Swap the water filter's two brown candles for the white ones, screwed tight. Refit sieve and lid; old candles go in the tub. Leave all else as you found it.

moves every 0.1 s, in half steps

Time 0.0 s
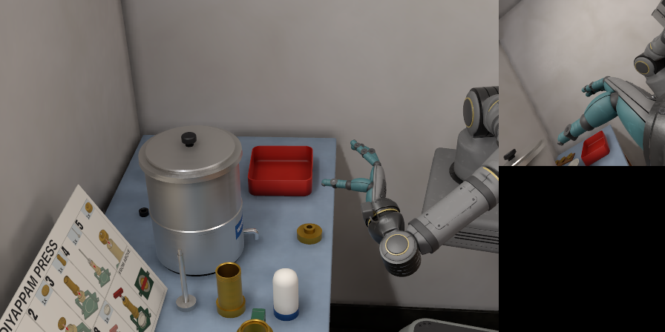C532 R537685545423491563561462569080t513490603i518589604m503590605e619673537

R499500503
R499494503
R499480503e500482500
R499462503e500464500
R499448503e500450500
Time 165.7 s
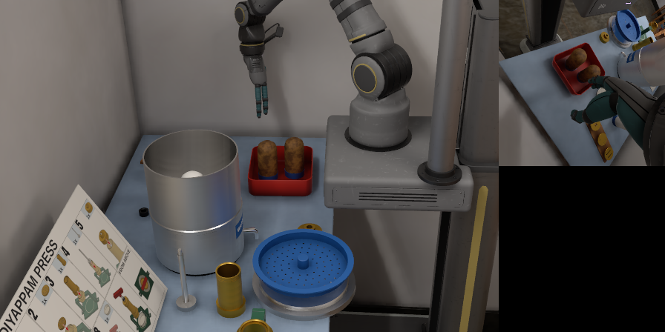C532 R497716688494590543511543411071t513529604i520611591m503615597e538618644

hold
hold
hold
hold
R482500491500506500500
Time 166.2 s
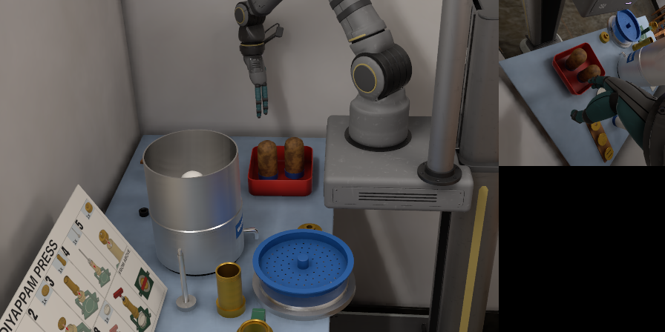C532 R497717688494590543511543410071t513529604i520611591m503615597e538618644

R462500479502516499500
R433502463504530499500
R413502450504544501500
R396502439506558500500
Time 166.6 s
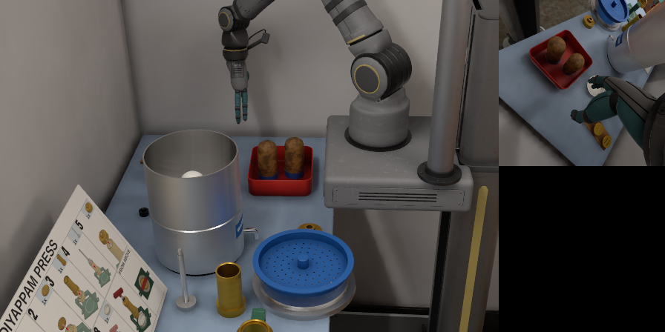C532 R485717681504589545492545411071t513529604i520611591m503615597e533619642

R384502434508570499500
R379504432508578498500
R377504432507582496500
R377504432507580496500
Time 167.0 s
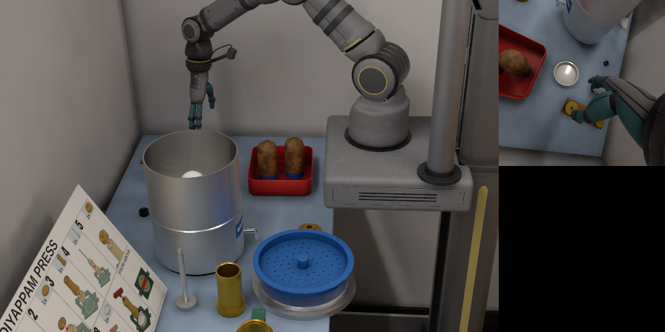C532 R463717668528586542452550428071t513529604i520611591m503615597e522625637

R378502434507576496500
R391502441505564496500
R406502450503552497500
R431502463501536497500
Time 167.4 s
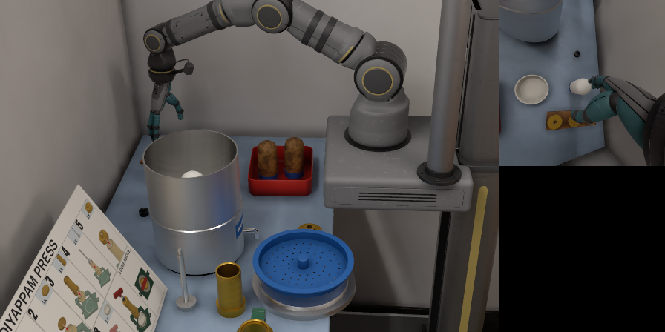C532 R444718657545584530430554454071t513529604i520611591m503615597e509638631

R452502475502522499500
R475500487
R490500495500504500500
hold
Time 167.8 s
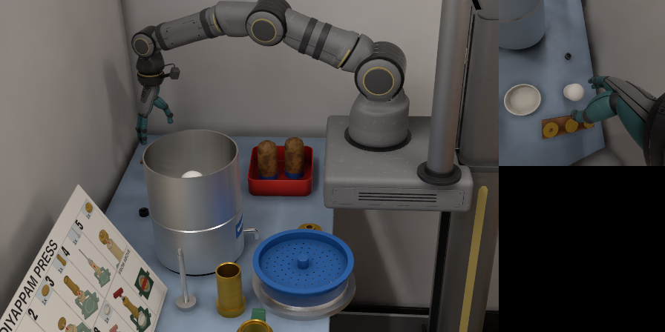C532 R439718654548584527427555459071t513529604i520611591m503615597e506644629

hold
hold
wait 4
R499518498501500502500
R498540494499500503500
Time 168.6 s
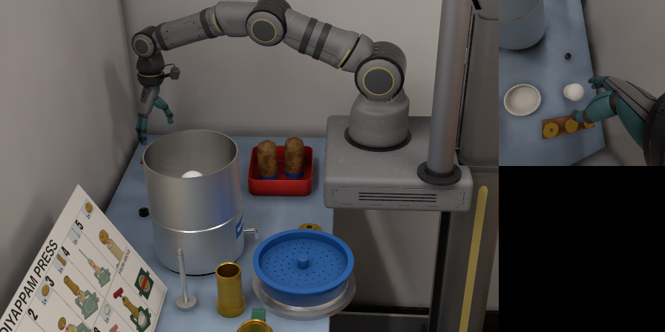C532 R439719654547584527427554459071t513529604i520611591m503615597e506645629

R498562492499500503500
R498570494499500503500
R499574496499500503500
R497572499497500503500
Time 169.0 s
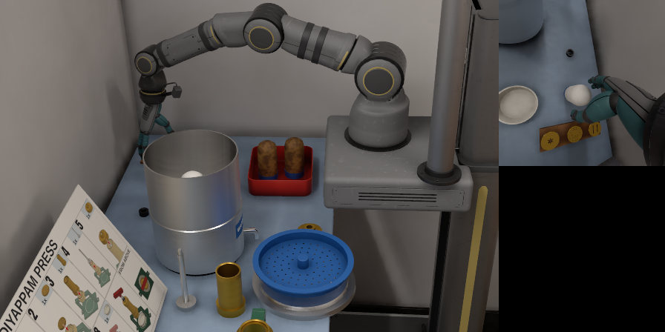C532 R439731653546585526426553459071t513529604i520611591m503615597e504650630

R498560501
R498544501
R500532500501500502500
R500526500
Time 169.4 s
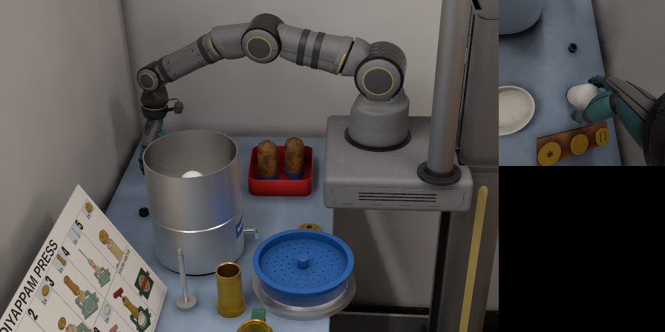C532 R439741653546585525426552458071t513529604i520611591m503615597e503655631

R501516502
hold
hold
hold
Rt500487501i499495505m500487507
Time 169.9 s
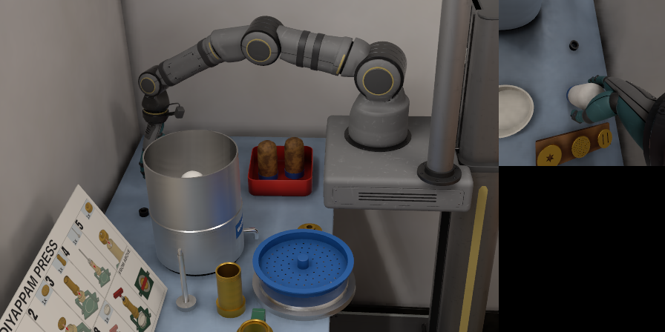C532 R439743653545586525425552458071t513529604i520611591m503615597e502657631

Rt500501500m500486507
R500500500t503520494i499495505m500487506
Rt503523494i499493505m500491502
Ri499491506m501490503
